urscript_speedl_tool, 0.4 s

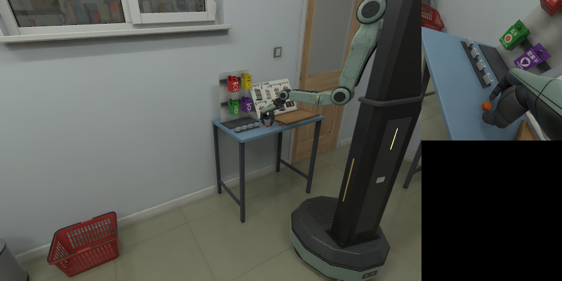R 388 592 1501, 7 99 10, -83 0 56, 19, tips 19 29 149, 20 83 150, 8 53 89, -13 48 80. Base. Camera 622, -3 43 90, 100 8 0

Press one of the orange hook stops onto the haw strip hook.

speedl(in_tool([0.003, 0.000, 0.020, 0.00, 0.00, 0.00]), a=5)
rq_move(213)
set_thumb([0.000, 0.000, 0.000])
set_index([0.000, 0.000, 0.000])
set_middle([0.000, 0.000, 0.000])
set_ring([0.000, 0.000, 0.000])
set_base([0.000, 0.000, 0.000])
